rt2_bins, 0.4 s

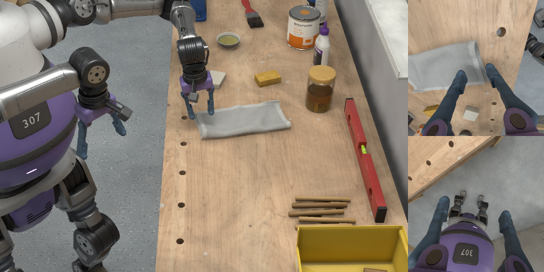R 444 29 224, 0 0 -100, 0 -100 0, 100. L 386 411 66, 6 9 -99, -55 -83 -11, 40. Camera 1396 -564 1167, -54 53 -65, 71 71 -2

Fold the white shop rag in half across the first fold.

0 128 128 128 128 128 128 0 127 129 122 128 128 128 154
